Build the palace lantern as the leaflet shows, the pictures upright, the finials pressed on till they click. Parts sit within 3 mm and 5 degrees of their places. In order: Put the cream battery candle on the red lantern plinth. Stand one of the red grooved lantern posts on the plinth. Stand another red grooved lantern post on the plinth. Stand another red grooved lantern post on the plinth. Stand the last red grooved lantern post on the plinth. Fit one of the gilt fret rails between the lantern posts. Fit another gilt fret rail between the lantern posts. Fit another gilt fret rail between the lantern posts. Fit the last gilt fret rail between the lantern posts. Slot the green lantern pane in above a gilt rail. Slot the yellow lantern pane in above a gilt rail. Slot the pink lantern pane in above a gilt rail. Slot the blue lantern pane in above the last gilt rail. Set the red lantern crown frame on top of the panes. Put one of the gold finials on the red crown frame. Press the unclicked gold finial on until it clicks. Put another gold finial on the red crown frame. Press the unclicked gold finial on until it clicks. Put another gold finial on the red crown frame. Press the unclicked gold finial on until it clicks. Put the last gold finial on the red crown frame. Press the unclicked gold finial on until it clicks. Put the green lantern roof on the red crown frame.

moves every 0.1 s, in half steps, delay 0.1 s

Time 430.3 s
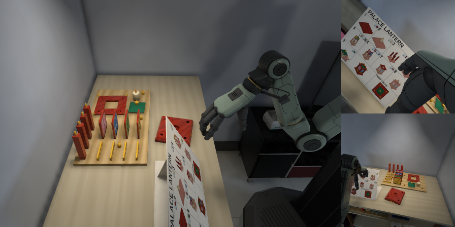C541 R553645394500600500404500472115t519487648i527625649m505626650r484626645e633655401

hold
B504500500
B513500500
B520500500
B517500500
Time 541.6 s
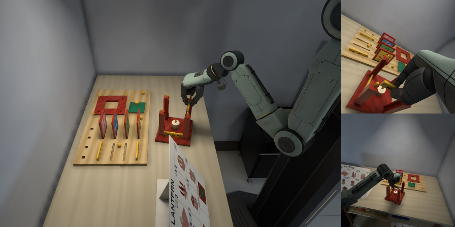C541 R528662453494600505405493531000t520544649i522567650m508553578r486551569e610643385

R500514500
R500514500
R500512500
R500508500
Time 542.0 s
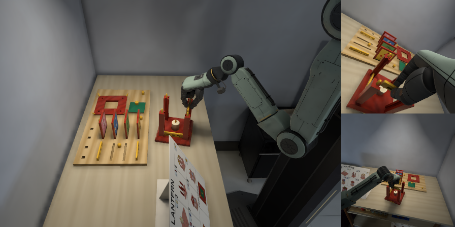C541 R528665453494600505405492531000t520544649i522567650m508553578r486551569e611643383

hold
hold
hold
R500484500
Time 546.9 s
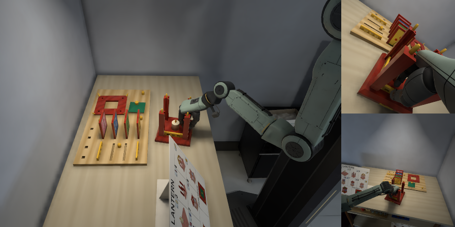C541 R528691453496600503404495527006t520538649i521573650m508553579r486550571e613643381

R451414522499496498500r500499506
R429428528m500500503r500498504
R411444530499496498500r500499503
R403458525500494500500m499500503
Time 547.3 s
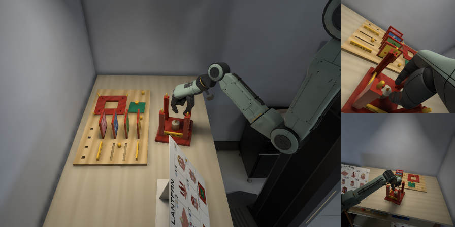C541 R515674458497600503403496525010t520536649i521577650m509552585r487548578e601643395

R398470512498492501500m499500503r500500501
R396478495498492501500
R401486472501492502500m500500503
R408494451501492502500
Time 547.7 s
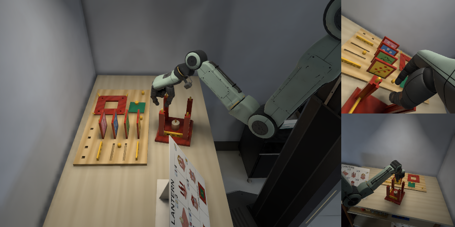C541 R490667457498600502402497518010t520536649i521577650m508552588r487548579e585639405

R425502427501492502500
R442508410501492502500
R460518402501494502500
R474532401500494500500
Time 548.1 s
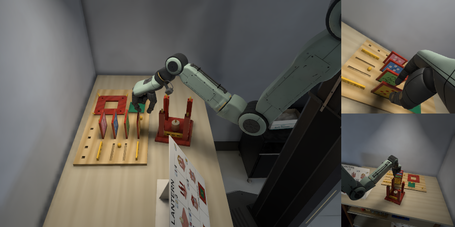C541 R477668442498600503401497513010t520536649i521577650m508552590r487548579e581639401

R485548406498494501500
R491564416
R498584441498498501500
R499592468501498502500
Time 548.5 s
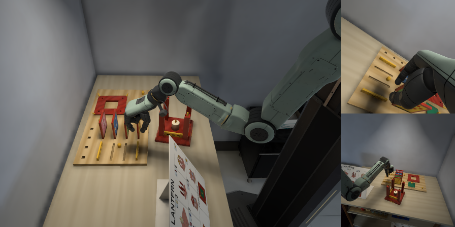C541 R473681422498600502401498510010t520536649i521577650m508552590r487548579e585640395

R502580487
R501558497
R501532502
hold
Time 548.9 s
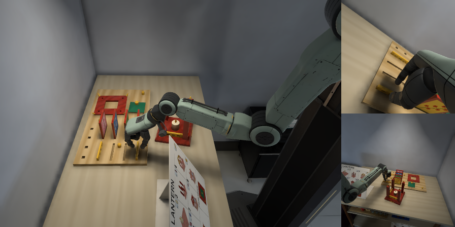C541 R473696419498600502400498509010t520536649i521577650m508552590r487548580e587641394

hold
hold
R498518501500498500500t500503500i500498500
R494536500t500507500i501495500
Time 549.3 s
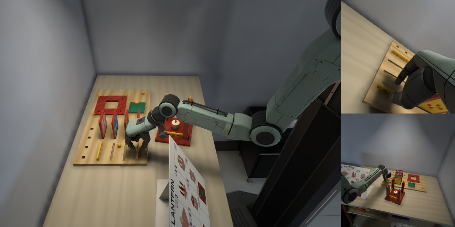C541 R473697419497600502400497509010t520536649i521577650m508552590r487548580e587641394

R494534500
R498524501t500506499i501495500
Rt500506499i500495500
R502502499t500505500i500495500
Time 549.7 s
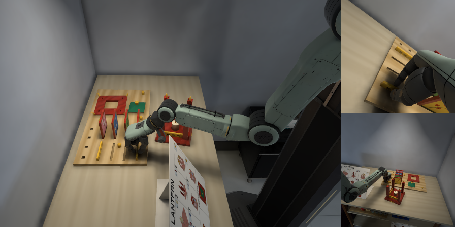C541 R472704420498600502400498509000t520543649i522571650m508552590r487548580e586641395

Ri500495500
Rt500501499i500497499m500500499
R500498500t500505497i501493497m500500497r500500497
R500478500m500500496r500500496
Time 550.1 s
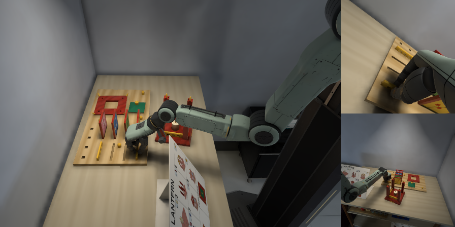C541 R473704420498600502400497509000t519545649i521569651m508552589r487548579e586641395

R501450502t501507498i501493498m500500496
R507424508500502500500m500500496r500500497
R512406517m500500496r500500497
R521402529499504498500m500500496r500500497
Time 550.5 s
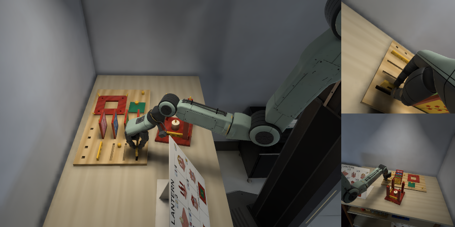C541 R473691421497600502401497510000t519545648i522568650m508552584r487548575e587641395

R530406542499506498500m500500496r500501497
R539412554499508498500
R544420563499510498500m500501497r500501498
R548430568499510498500
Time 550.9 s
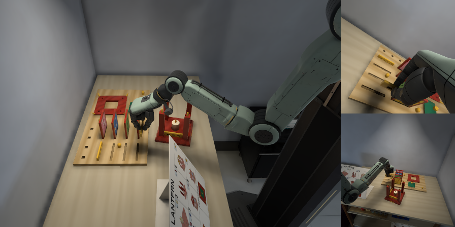C541 R481670431497600502401497515000t519545648i522568650m508552579r487549571e588641397

R552436573499510498500r500501498
R556442578499512498500
R556450578499512498500
R549470570501510497500
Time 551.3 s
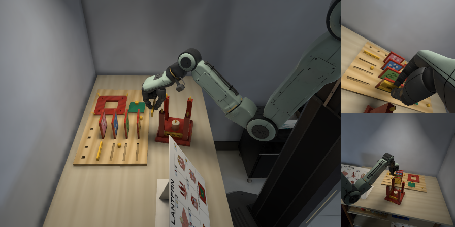C541 R493656447497600502403497523000t519545648i522568650m508553578r486550569e588640402

R540490558501508497500
R526514535501506497500
R510530516
R503524503
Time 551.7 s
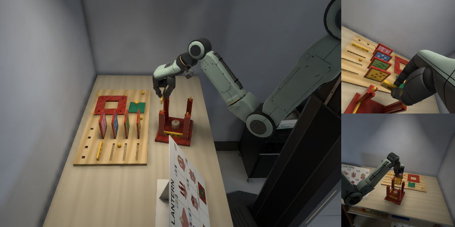C541 R500656457498600502404497528000t519545648i522568650m508553578r486550569e590640403

R500508500500502500500
hold
hold
R503510501505502502500
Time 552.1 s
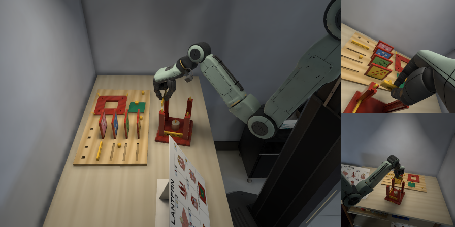C541 R500658457498600502404497529000t519545648i522568650m508553578r486550569e590641403

R506518500508502504500
R506520498
R501518497501500502500
R500516500
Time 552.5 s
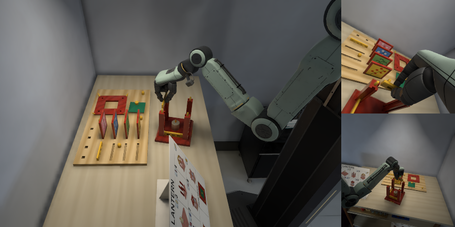C541 R501662457496600506405495530000t519545648i522568650m508553578r486550569e593642400

R498514501
R500514500
R500514500
R500508500
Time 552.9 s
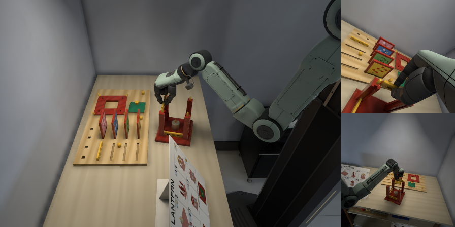C541 R501665458496600505405495530000t519545648i522568650m508553578r486550569e594642399

hold
hold
R500522500
R500548500
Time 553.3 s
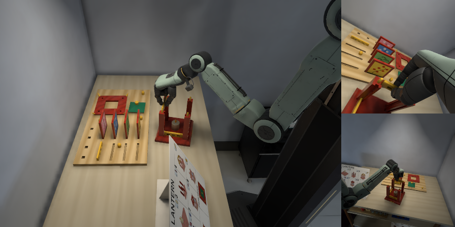C541 R501666458496600505405495530000t519545648i522568650m508553578r486550569e595642399

R500562500
R500566500
R502570499
R502570499
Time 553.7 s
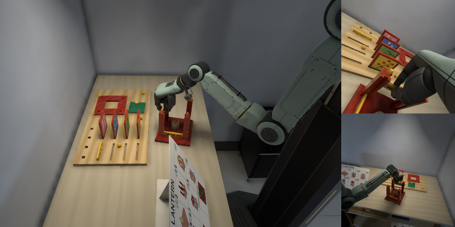C541 R501681458496600505405495529000t519545648i522568650m508553578r486550569e598642396

R500568500
R499566498
R499554498
R502536499
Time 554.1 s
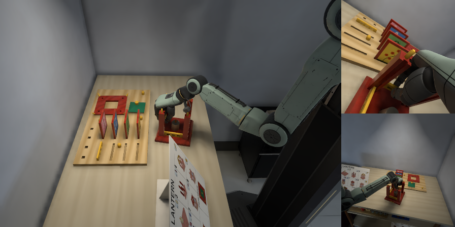C541 R501696457497600505405495529000t519545648i522568650m508553578r486550569e599643395

R502516499
R500504500
hold
hold
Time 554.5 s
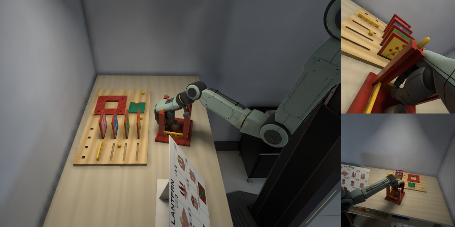C541 R501699457496600505405495530000t519545648i522568650m508553578r486550569e599643395

R500502500t501503499i501497499
Rt499500500i500499500
R500502500t500499500i500501500
hold
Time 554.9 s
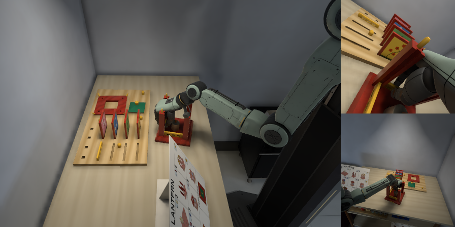C541 R501699457496600505405495529000t519544648i522568650m508553578r486550569e599643395

Rt501499500i500501500
R500496500t500499500i499502500
R500476500t500495500i499506500m500500501r500500501
R500450500t500493500i499507500m500498504r500499505
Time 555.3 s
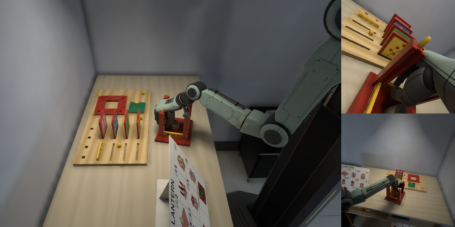C541 R501697457496600505405495530001t519542649i521571650m508553578r486550569e599643395

R500424500m500498505r500499507
R498406501m500498505r500499507
R494402500m500498504r500499505
R485408499t500499500m500500503r500499503
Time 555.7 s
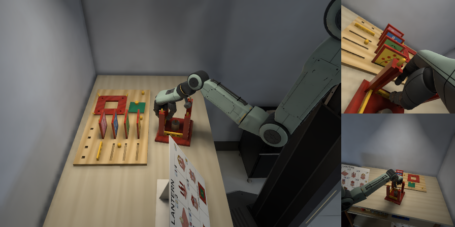C541 R500680458495600506405494530008t519536649i521577650m508551584r487549577e597642397

R460430500499498498500m500500503
R431454497499496498500r500500501
R409482495497494499500m500501502
R400502488497492499500m500501502
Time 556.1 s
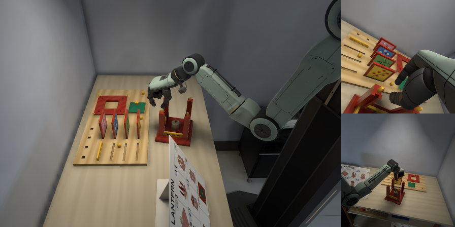C541 R487667457497600505404495527009t519536648i521577650m508551587r487548579e585639404

R398512478500492500500
R399516469501492502500m500501502
R403518461499492503500
R406518453498492501500
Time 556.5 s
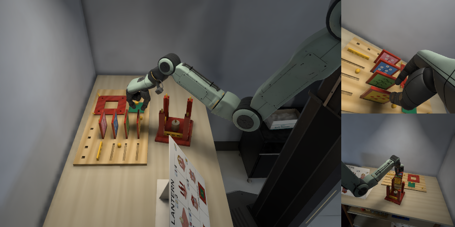C541 R467670452497600504402496522009t519536648i521577650m508552589r487548579e570634408

R412520445498492501500
R417520436499492503500
R425518427501492502500
R429520422501492502500
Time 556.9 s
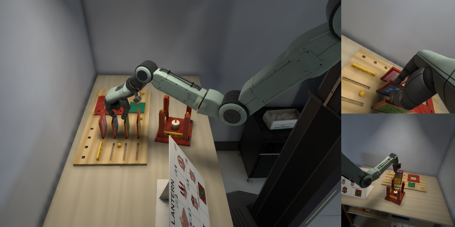C541 R447675439498600503401498516010t519536648i521577650m508552590r487548579e557628406

R437530421499492503500
R447542424498494501500
R463562439498496501500
R477576460499496503500
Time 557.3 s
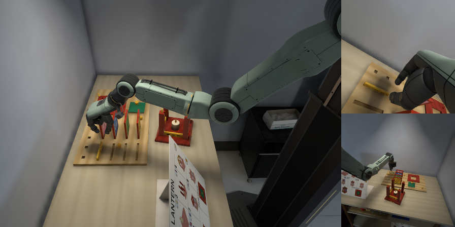C541 R434682422499600502401498510010t519536648i521577650m508552590r487548579e548623402

R491572480
R500554494
R504530499
R503510501
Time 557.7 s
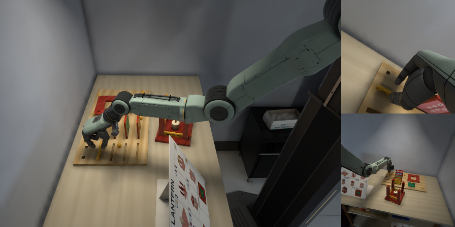C541 R432696418498600502400498509010t519536649i521577650m508552590r487548579e546621401

hold
hold
R496520501t500501500i500497500
R492540503503500501500t500504500i501494500
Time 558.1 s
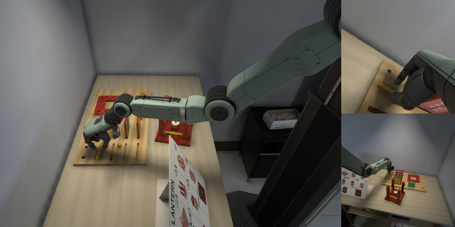C541 R432698418498600502400497509009t519536649i521576650m508552590r487548579e545620401

R494536502i501494500
R499524498t500504500i501494500
R500510500t500504500i501494500
R502504499t500504500i500494500
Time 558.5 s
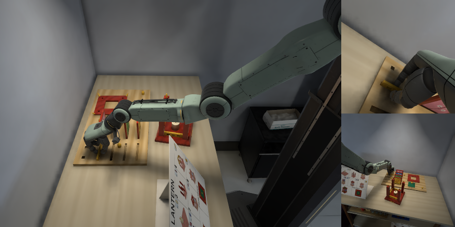C541 R431704418497600503400497509002t519540649i522569651m508552590r487548579e542618402

Rt500505500i500494500
Rt500505500i500498499
Rt501504499i501494498m500500499
Rt501507497i501493497m500500496r500500497
